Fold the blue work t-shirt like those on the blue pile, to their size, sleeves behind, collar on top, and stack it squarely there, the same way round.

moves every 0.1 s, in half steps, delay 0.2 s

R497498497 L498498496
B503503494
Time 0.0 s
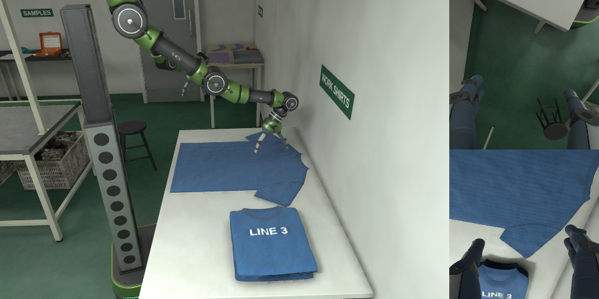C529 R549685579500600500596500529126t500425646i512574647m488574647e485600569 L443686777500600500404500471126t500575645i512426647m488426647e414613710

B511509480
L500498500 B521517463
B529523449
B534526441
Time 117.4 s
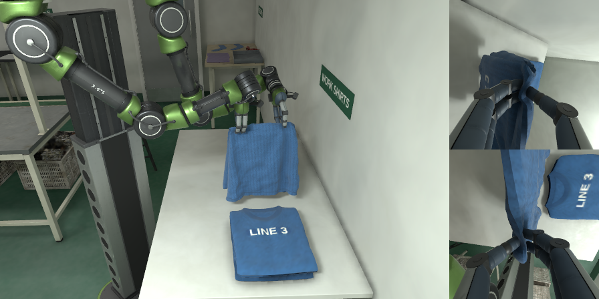C529 R510639537494599513517514402002t500486644i512504646m488505646e435607491 L555640545513581443512441420001t500510644i512491646m488492647e468630563

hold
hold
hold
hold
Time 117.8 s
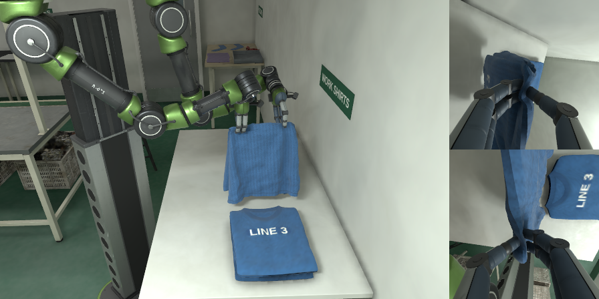C529 R510639538494599513517514402002t500486644i512504646m488505646e435607491 L555640545513581443512441420001t500510644i512491646m488492647e468630563

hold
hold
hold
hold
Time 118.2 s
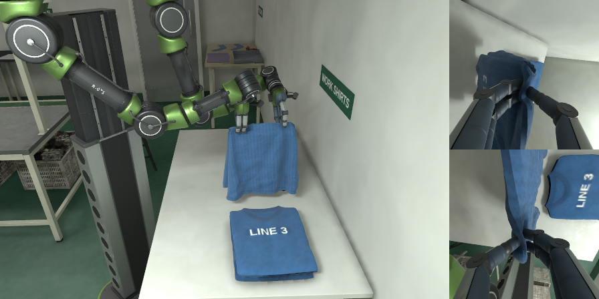C529 R510639538494599513517514402002t500486644i512504646m488505646e435607491 L555640545513581443512441420001t500510644i512491646m488492647e468630563

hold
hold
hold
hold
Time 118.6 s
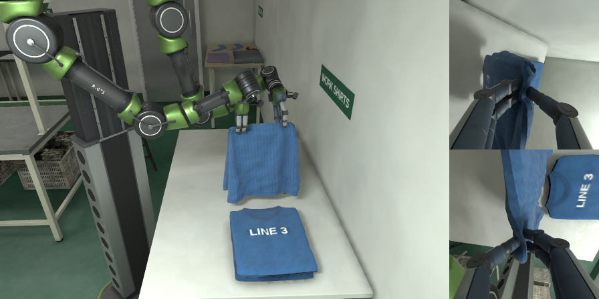C529 R510639537494599513517514402002t500486644i512504646m488505646e435607491 L555640545513581443512441420001t500510644i512491646m488492647e468630563

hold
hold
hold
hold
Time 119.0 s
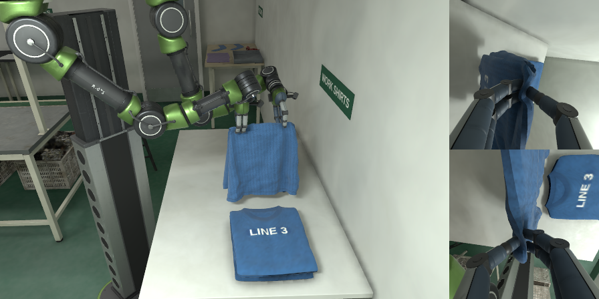C529 R510639538494599513517514402002t500486644i512504646m488505646e435607491 L555640545513581443512441420001t500510644i512491646m488492647e468630563

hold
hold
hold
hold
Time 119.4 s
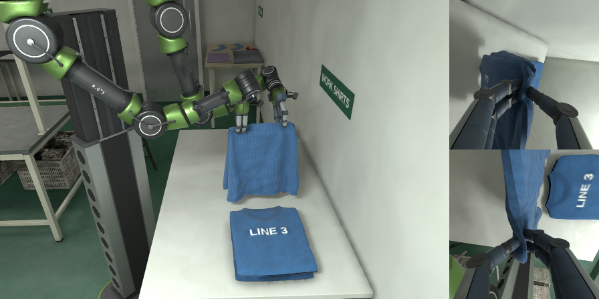C529 R510639538494599513517514402002t500486644i512504646m488505646e435607491 L555640545513581443512441420001t500510644i512491646m488492647e468630563

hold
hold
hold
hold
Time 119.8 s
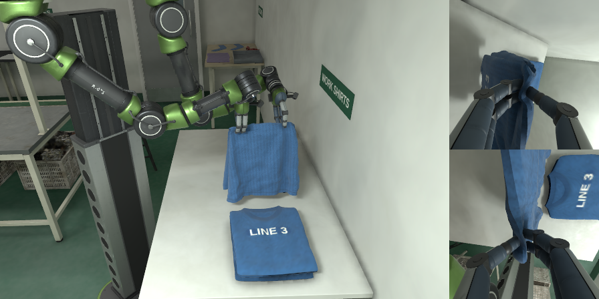C529 R510639538494599513517514402002t500486644i512504646m488505646e435607491 L555640545513581443512441420001t500510644i512491646m488492647e468630563

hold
R496506502503502501500 L497506499
R496516502503504503500 L497516499499504498500
R496530502506506504500 L498528496501506497500
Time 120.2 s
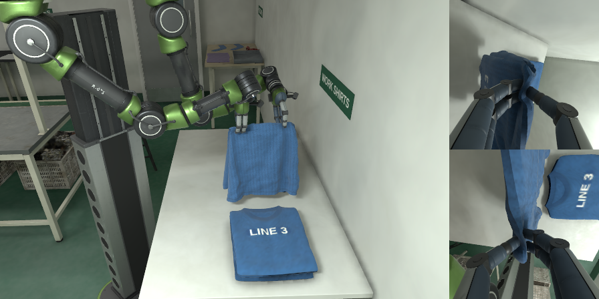C529 R510639538494599513517514402002t500486644i512504646m488505646e435607491 L555640545513581443512441420001t500510644i512491646m488492647e468630563

R496538502509508505500 L499536494501508497500
R496542502511510506500 L500540491501510497500
R496540502511510506500 L499540489501510497500
R497536499510510507500 L499534487501510497500
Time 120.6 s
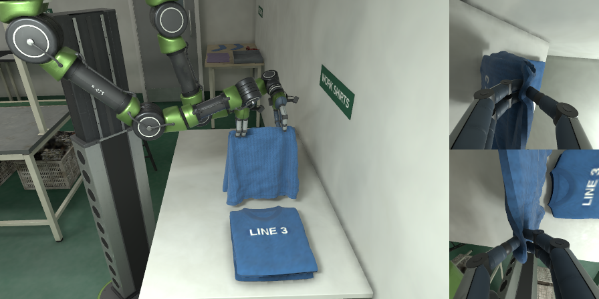C529 R510645538492598517513518402002t500486644i512504646m488505646e434608490 L556645545512581442508441420001t500510644i512491646m488492647e468630562

R497530499510510507500 L498528486501508497500
R497522497509510505500 L499520483501508497500
R497514497506510504500 L498514481504508498500
R495508494502506499500 L498506477506506499500
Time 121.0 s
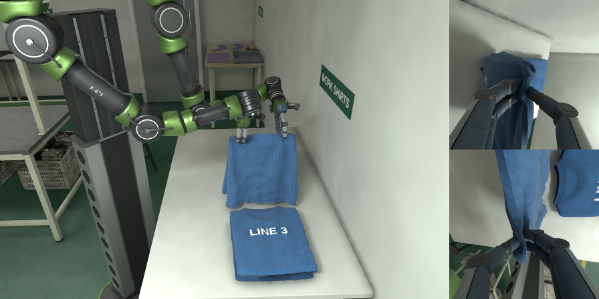C529 R511651538489597523506524403001t500486644i512504646m488505646e433609489 L556651543510581442503442419001t500510644i512491646m488492646e468630562

R496504486498504496500 L498502472510504502500
R494502478495502494500 L498500466512502503500
R495502469493502494500 L497500460512502503500
R496500462493502494500 L497500455512502503500
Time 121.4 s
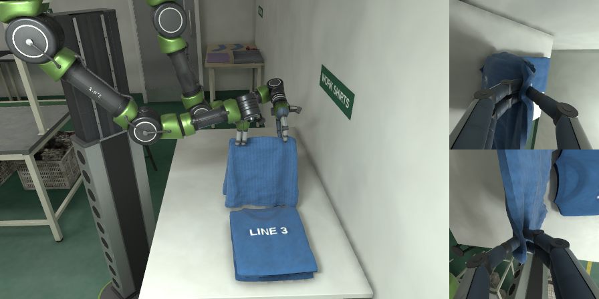C529 R511653537491596525502525403001t500486644i512504646m488505646e432610488 L556653538507583445501445417001t500510644i512491646m488492647e469630561

R498500457493502494500 L498498453512502503500
R496500453493502494500 L499498450512502503500
R495500452493502494500 L499498450512502503500
R494500450491502495500 L499498450512502503500
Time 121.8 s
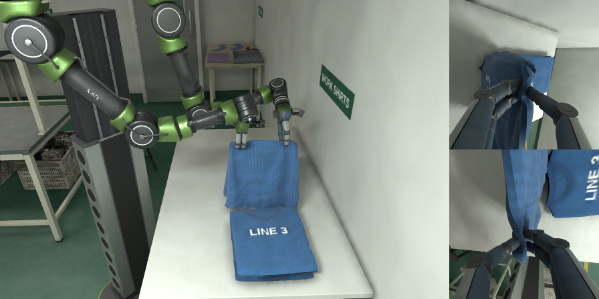C529 R511653530494598521502521402001t500486644i512504646m488505646e430612486 L556653531505587452501452412001t500509644i512491646m488492647e469630559

R496500449491502495500 L499498450512502503500
R496502453491502495500 L499500450512502503500
R497502455493502494500 L498500453512500503500
R498504457491502495500 L497502455514500502500
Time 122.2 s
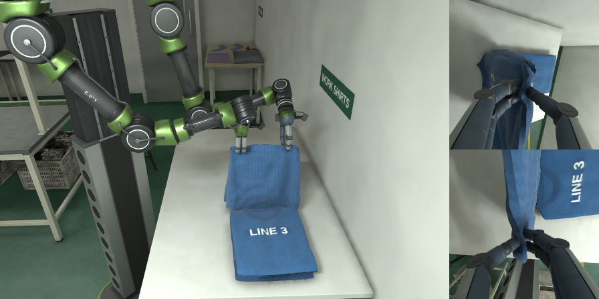C529 R511654522498599516501516401001t500486644i512504647m488505646e427614483 L556654523502591459501459409001t500509644i512491646m488491647e470630557

R497506460492500497500 L498506457513500500500m500525486
R496510462491500500500 L499510459513500500500
R496514462491500500500 L497514460513500500500
R498518461491500500500 L497516460513500500500
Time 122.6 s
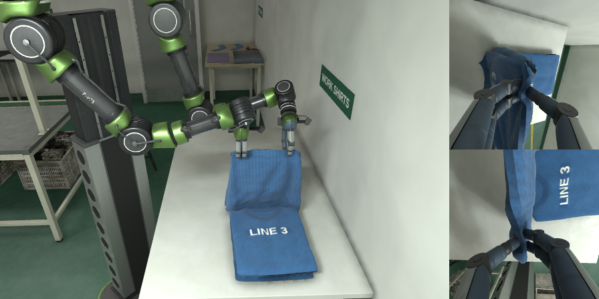C529 R511655514500599512501512401001t500487643i512504647m488505646e426615481 L556655515500594466501466406001t500509644i512491646m488491647e472629554

R498522461491500500500 L497518460513500499500
R498522461491500500500 L497520460513500499500
R496524462489500501500 L497522460513500499500
R498524461489500501500 L497524460513500500500
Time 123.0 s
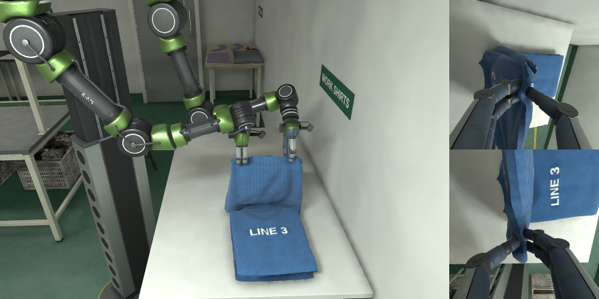C529 R511658508500600507501507400001t500487643i512504647m488505646e426616479 L557658508500597474501474403001t500509643i512491646m488491647e473629552

R498524461491500500500 L499524459513500500500
R498524461 L500522461513500499500
R498524461 L499522459513500499500
R498524461 L497524460511500499500
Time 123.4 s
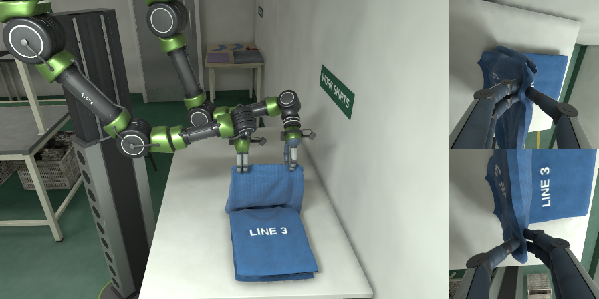C529 R511663501500600501501501400001t500487643i512504647m488505646e425616478 L557663501500598482501482402001t500509643i512491646m488491647e474629549

R497526460 L497526460511500499500
R496526462 L497526460511500499500
R498528461 L499526459511500499500
R498530461 L500528461511500499500
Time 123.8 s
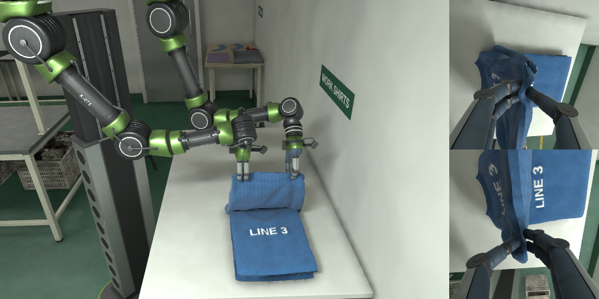C529 R511667494500600501501501400001t500487643i512504647m488505646e425616476 L557667495500599489501489401001t500509643i512491646m488491647e475628546

R498530461 L498530461511500499500
R496528462 L497528464511500499500
R498526466 L498524466508500498500t500474484
R496522473 L497520470508500498500
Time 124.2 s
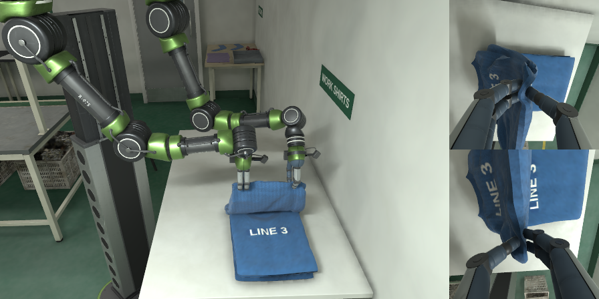C529 R511673487500600501501501400001t500487643i512504647m488505646e425616473 L557673488500600495501495400001t500509643i512491646m488491647e477627543

R497516479 L497516479
L497508488
L497502495
hold
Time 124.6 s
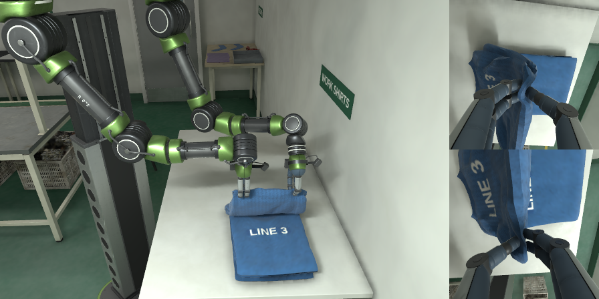C529 R511677483500600501501501400001t500487643i512504647m488505646e425616471 L557677483500600500501500400001t500509643i512491646m488491647e479626540

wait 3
R495498498
hold
R495498498
hold
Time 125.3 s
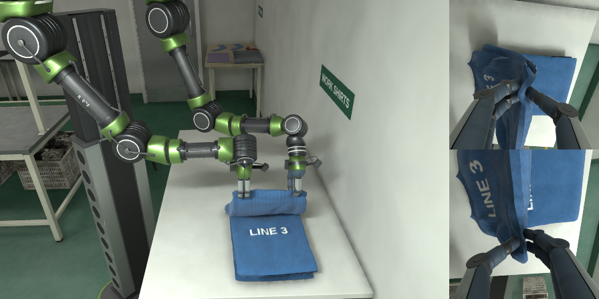C529 R511677483500600501501501400001t500487643i512504647m488505646e425616471 L557677483500600500501500400001t500509643i512491646m488491647e479626540

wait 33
R497504493501500497500 L497502493502502499500
R495510485502500495500 L497510484503500501500
R496520471504500489500 L498518472504500500500
R496526462505500487500 L499524463506500499500
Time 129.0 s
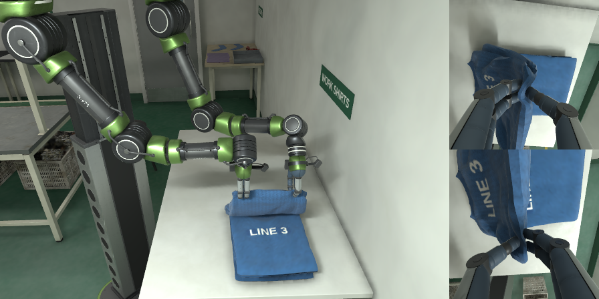C529 R511677482500600501501501400001t500487643i512504647m488505646e425616471 L557677483500600500501500400001t500509643i512491646m488491647e479626539

R495530456507500486500 L499528459506500499500
R495532456509500485500 L498530457506500499500
R496530458509500485500 L497530460
R496526462507500486500 L498526461504500500500
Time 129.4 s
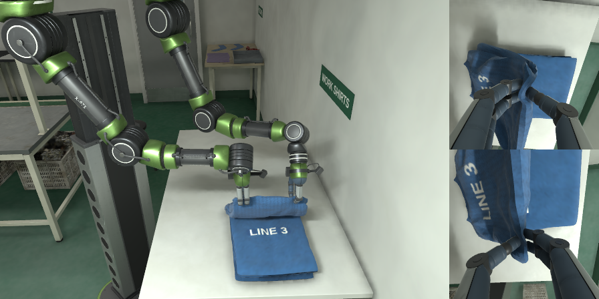C529 R511681477507600504502503400001t500487643i512504647m488505646e422618468 L557681477500600503501503400001t500509643i512491646m488491647e481624536

R496520471505498487500 L497520470
R494514478 L496514478504500498500
R496508486502500495500
L497502495
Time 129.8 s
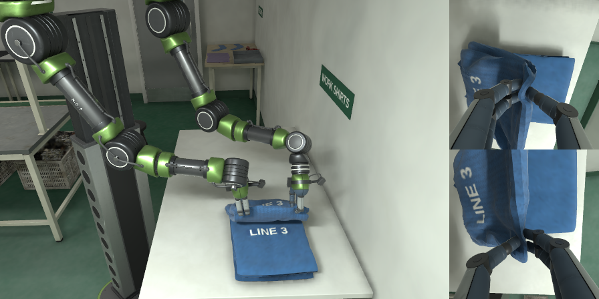C529 R511686470515599508502508400001t500487643i512504647m488505646e419619465 L557686471499600506501506400001t500509643i512491646m488491647e484622532

hold
hold
hold
hold
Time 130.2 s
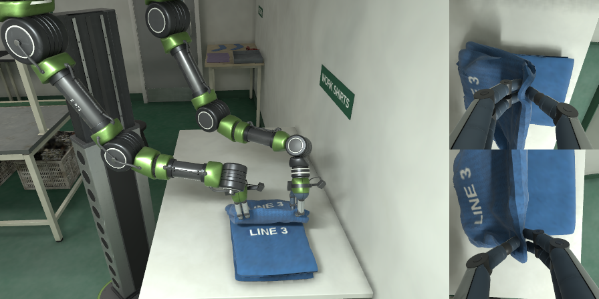C529 R511687468517598509503509400001t500487643i512504647m488505646e419619464 L557687469500600507501507400001t500509643i512491646m488491647e485621531

hold
Re502506499 L497496499e505504497
Le504510498
Re500520500 Le504518498
R496496502e499526498 Le504524498
Re497532499 L496496502e504530498
Re499536498 Le504534498
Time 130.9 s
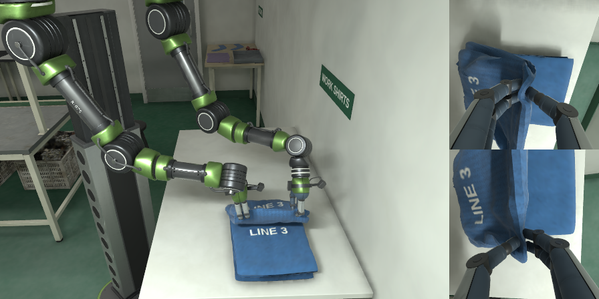C529 R511687468517598509503509400001t500487643i512504647m488505646e418621464 L557687469500600507501507400001t500509643i512491646m488491647e485623531

R497496499e499540498 Le504538498
Re501544497 Le505542496
Re502548499 Le506546495
Re502550499 Le506548495
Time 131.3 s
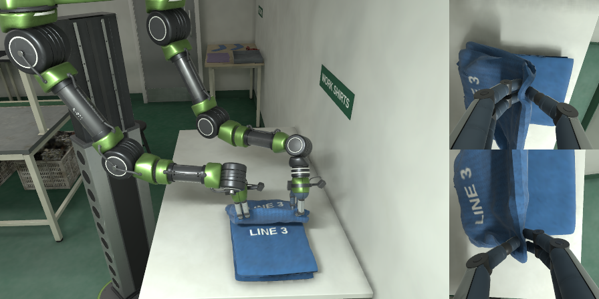C529 R511687469517598509503509400001t500487643i512504647m488505646e418627465 L557687469500600507501507400001t500509643i512491646m488491647e484629531

Re504550498 L497496499e508548494
Re504550498 Le510546493
Re505548497 Le510546493
Re507548497 Le512544492
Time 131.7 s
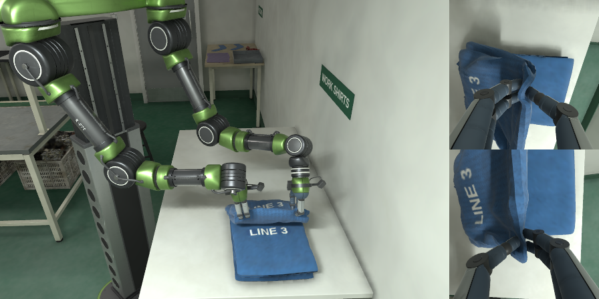C529 R511687468517598509503509400001t500487643i512504647m488505646e418636465 L557687469500600507501507400001t500509643i512491646m488491647e485637531

Re507548497 Le512544492
Re510546498 Le514544492
Re510546498 Le514544492
Re512546497 Le514544492
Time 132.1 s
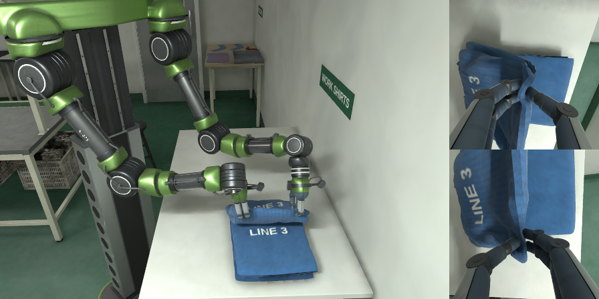C529 R511687468517598509503508400001t500487643i512504647m488505646e418645465 L557687469500600507501507400001t500509643i512491646m488491647e486646530

Re512546497 Le516544491
Re512542497 Le516540491
R496500500e512536497 L497500499e514532492
Re510528498 Le512526492
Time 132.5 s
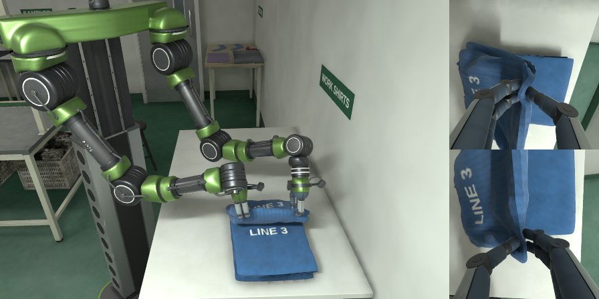C529 R511687468517598509503509400001t500487643i512504647m488505646e420653464 L557687469500600507501507400001t500509643i512491646m488491647e487654529

Re507522497 Le510520493
hold
R498500501e505512497 Le506510495
hold
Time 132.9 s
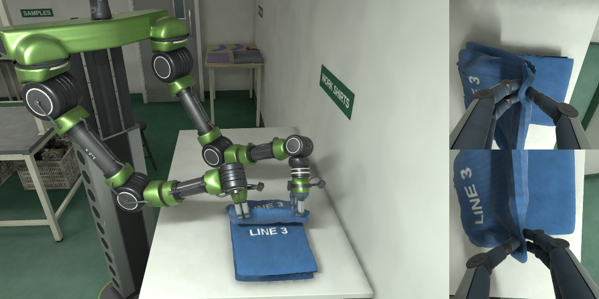C529 R511687468517598509503509400001t500487643i512504647m488505646e421659464 L557687469500600507501507400001t500509643i512491646m488491647e489659528

hold
hold
hold
hold
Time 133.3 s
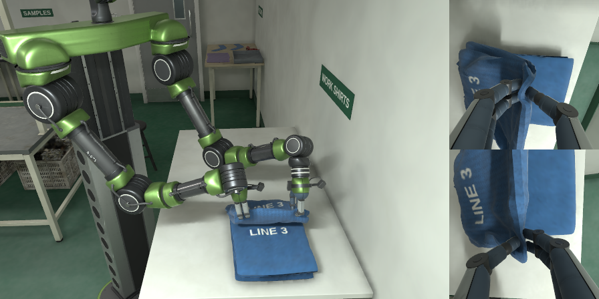C529 R512687469517598509503509400001t500487643i512504647m488505646e422660464 L557687469500600507501507400001t500509643i512491646m488491647e489661528

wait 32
R496500495 L498500496
R497502488503500501500 L498502490503500501500
R497506479504498500500 L498504481507500501500
R497508475505498502500 L497506475509500500500
R498510472505498502500 L498510472508500498500
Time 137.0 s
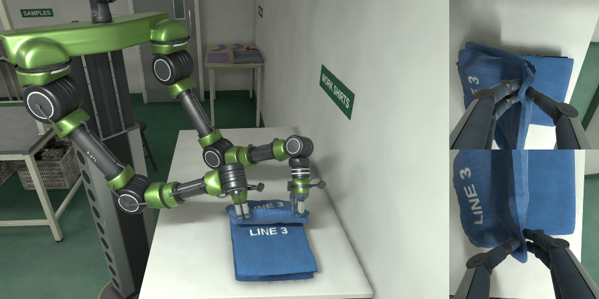C529 R511688468517598509503509400001t500487643i512504647m488505646e422660464 L557688469500600507501507400001t500509643i512491646m488491647e489661527

R497512470506500504500 L498512472508500498500
R498512472505500502500 L498512472508500498500
R498512472505500502500 L498510472509500500500
R498512472505500502500 L499512474509500500500
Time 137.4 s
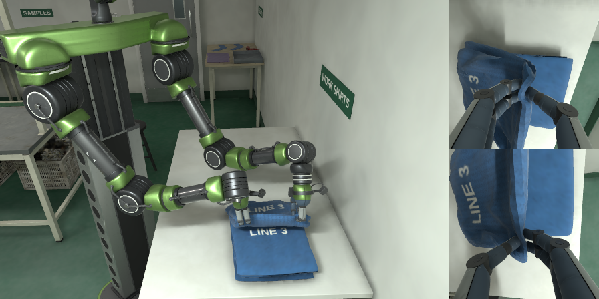C529 R512690463515598513504512401001t500487643i512504647m488505646e423659461 L557690464500599513501513401001t500509643i512491646m488491647e491659524

R498514472506500504500 L499512474509500500500
R499516474506498504500 L499514474508500498500
R499516474507498501500 L497514475508500498500
R497514475508498503500 L497514475506500499500
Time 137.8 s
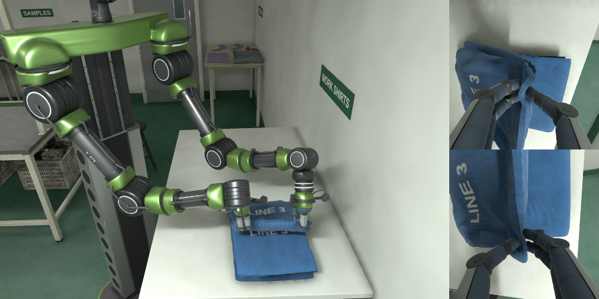C529 R512692459513598516503516401001t500487643i512504647m488505646e424658458 L558692460499598518501518402001t500509643i512491646m488491647e492656520

R497516475508500503500 L497514475507500501500
R497516475507500506500 L498516477509500500500
R499518474507500506500 L499516474509500500500
R499518474509500505500 L500516476508500498500
